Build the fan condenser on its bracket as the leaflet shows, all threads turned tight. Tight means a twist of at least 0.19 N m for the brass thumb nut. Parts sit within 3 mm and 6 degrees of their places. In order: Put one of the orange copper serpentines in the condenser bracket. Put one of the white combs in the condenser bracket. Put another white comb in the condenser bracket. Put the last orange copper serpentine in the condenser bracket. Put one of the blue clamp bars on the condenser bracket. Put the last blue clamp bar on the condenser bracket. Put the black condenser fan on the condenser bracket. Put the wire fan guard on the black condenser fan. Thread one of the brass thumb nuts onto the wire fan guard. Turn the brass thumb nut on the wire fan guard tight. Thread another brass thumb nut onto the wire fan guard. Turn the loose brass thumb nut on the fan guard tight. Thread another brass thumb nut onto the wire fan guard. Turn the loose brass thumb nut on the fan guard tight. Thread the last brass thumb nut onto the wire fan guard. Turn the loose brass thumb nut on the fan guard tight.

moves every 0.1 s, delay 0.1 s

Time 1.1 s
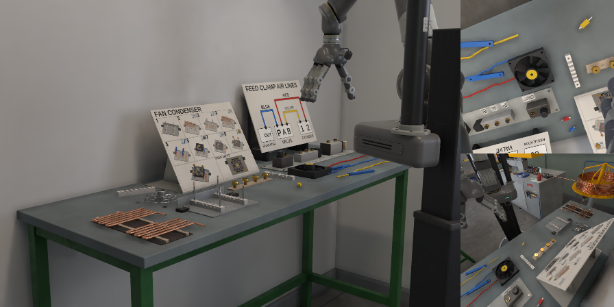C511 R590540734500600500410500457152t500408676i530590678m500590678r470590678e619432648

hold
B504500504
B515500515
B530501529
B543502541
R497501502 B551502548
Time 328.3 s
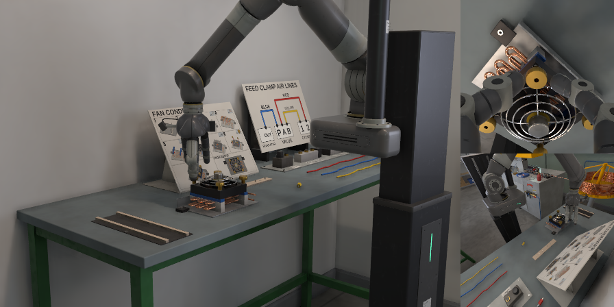C511 R475591655500600500494500600027t500474676i530622659m500525678r470622659e544458625

R500499501500449500500
R501499500500450500500e500493519
R501500500500450500500
R500500500500450500500
R500500501500450500500
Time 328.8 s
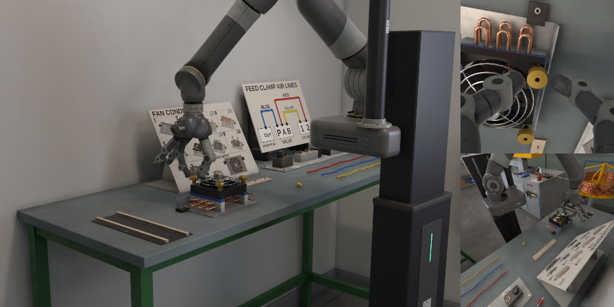C511 R475591655500600500413500549027t500474676i530624657m500525678r470624657e543453637

R501500500500449500500
R500499500499449500500e499497518
R500499501500450499500
R500500500500450500500
R500500500500450500500
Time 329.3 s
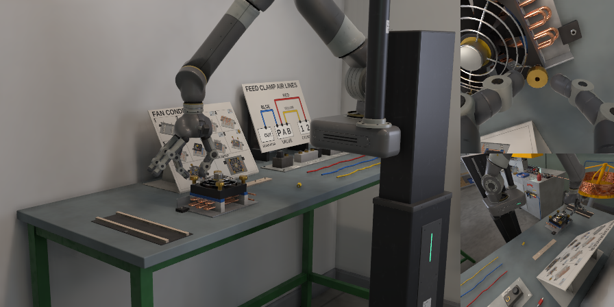C511 R475591655500600500412500453027t500474676i530624657m500525678r470624657e543451648

R501500501500449500500
R500500500500449500500
R500500500500450500500
R500500500500450500500e499501515
R500500500500449500500
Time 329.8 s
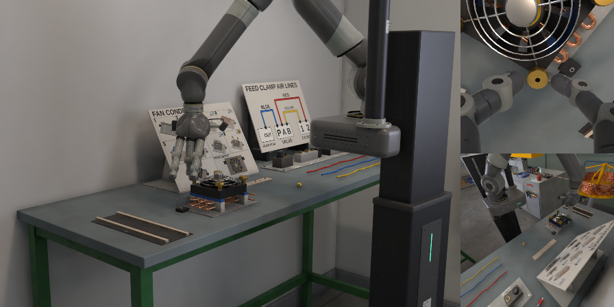C511 R475591655500600500482500402027t500474676i530624657m500525678r470624657e543450659

R500500500500450500500
R500500501500450499500
R500500500500450499500
R500500500499453500500e500502514
R500500500499471500500
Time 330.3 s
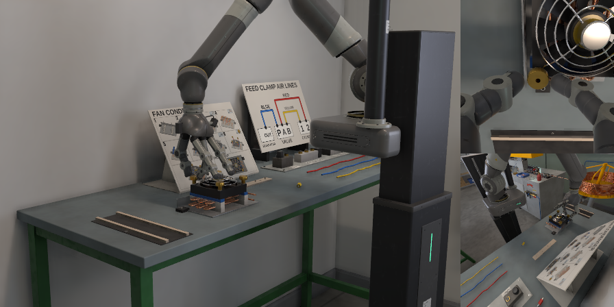C511 R475591655500600501579500438027t500474676i530624657m500525678r470624657e542451669

R501500500500491500500
R500500500
hold
Rt500504500m500495500
R500502500t500505500m500494500
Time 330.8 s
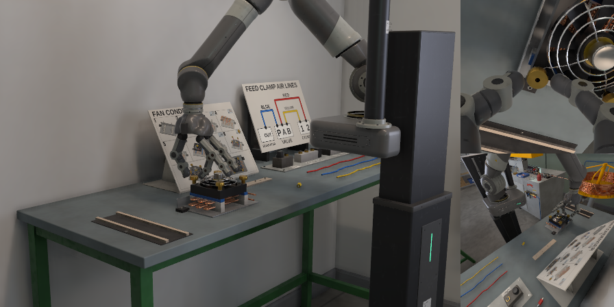C511 R475591655500600500592500461027t500474676i530624657m500525678r470624657e542451670

R500503500
R500502501t500505500m500499500
Rt500501499m500495498
Rt500503499i500494505m500492497r500494505
R501501500500504500500i500493506m500491497r500493506
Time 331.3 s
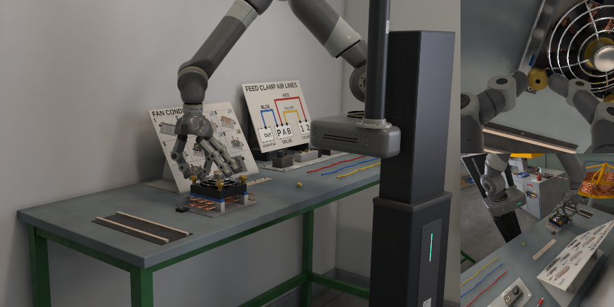C511 R475592655500600500592500460020t500478676i530624657m500522678r470624657e542452670

R501501500500522500500i500493506r500493506
R500501500500541500500t500503499i500492506m500493498r500492506
R500501500500550500500i500492506r500492506
R500501500500552500500i500492506r500492506
R500501500500551500500i500492505r500493505
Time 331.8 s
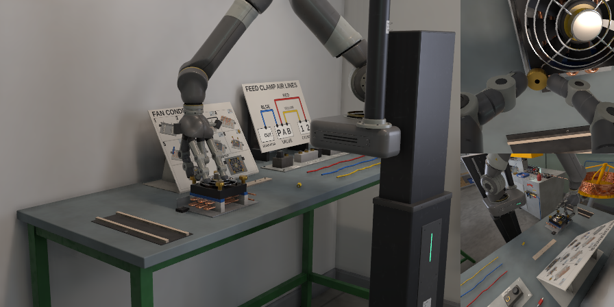C511 R475592655500600500550500413019t500478676i530613666m500521678r470613666e542451666

R500501500500551500500e500499480
R500501500500551500500i500497502r500498501
R500501501500551500500i500497501
R500501501500551500500
R500501500500551500500r500498501
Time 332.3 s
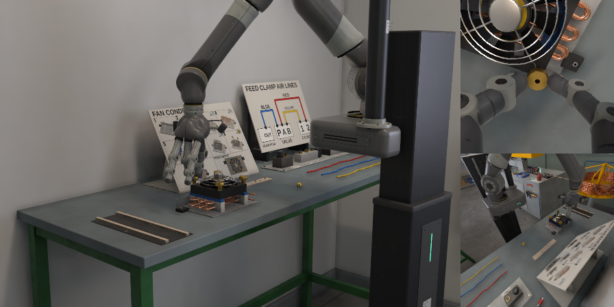C511 R475592655500600500455500411020t500478676i530605671m500521678r470607670e542451656

R500501500500551500500e500502479
R500501501500551500500
R500501501500551500500
R500501501500551500500
R500501500500551500500
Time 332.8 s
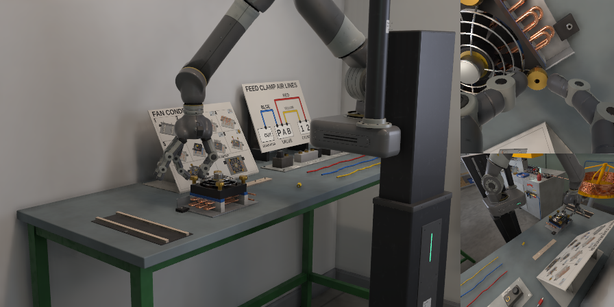C511 R475592655500600500401500490020t500477676i530604671m500521678r470606671e543451646

R500501500500551500500e501506477
R500501500500551500500
R501501500500551500500
R500501500500551500500
R500501500500551500500e500510475
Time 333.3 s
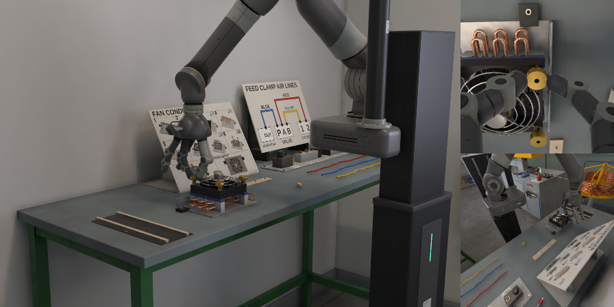C511 R475592655500600500430500571019t500477676i530604671m500520678r470606671e543454634

R500501500500550500500
R500501500500550500500
R500501500500551500500
R500501500500551500500
R500501500500551500500e501518473
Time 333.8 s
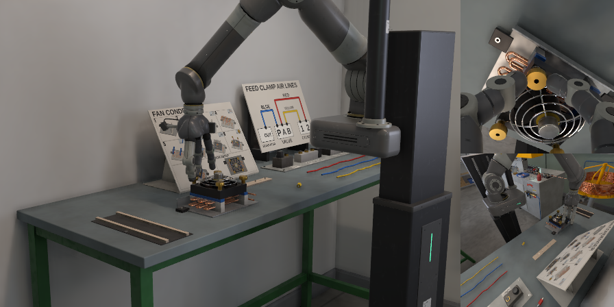C511 R475592655500600500531501595019t500477676i530604671m500520678r470606671e543460621

R500501500500551499500
R500501500500551499500
R500501500501547500500
R500501500501528500500
R500501499500509500500
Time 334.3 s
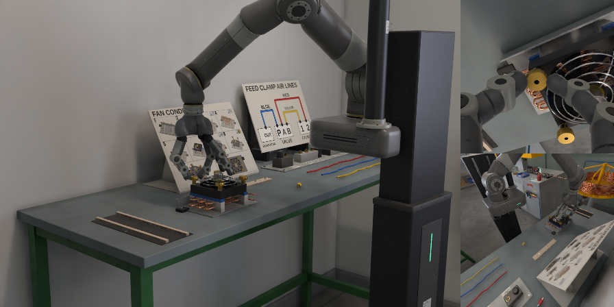C511 R475592655500600500595500532019t500477676i530604671m500520678r470606671e544470608

hold
hold
R500499500t500502499m500497499
R500498500t500501500m500500501
R500498500t500498500m500502500
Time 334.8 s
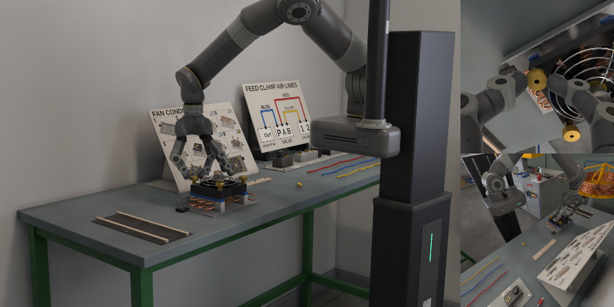C511 R475592655500600500596500529019t500478676i530604671m500520678r470606671e544471607

R500498500500496500500t500497500m500503500
R500499500500478500500t500496500
R500499501500459500500i500504498m500503500r500503498
R500499501500450500500i500511493r500511493
R501499500500449500500i500513492r500514490e500483522
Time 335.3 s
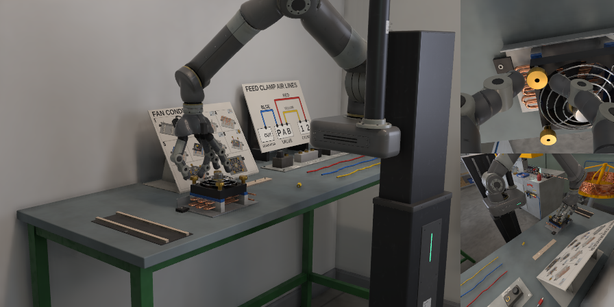C511 R475591655500600500574500567026t500474676i530606670m500524678r470607670e544467612

R501500499500449500500i500512492r500513490
R500500500500449500500i500510493r500509493
R500499501499450500500i500508494r500506495
R500499501499450500500
R500500500500449500500i500502498e499491520
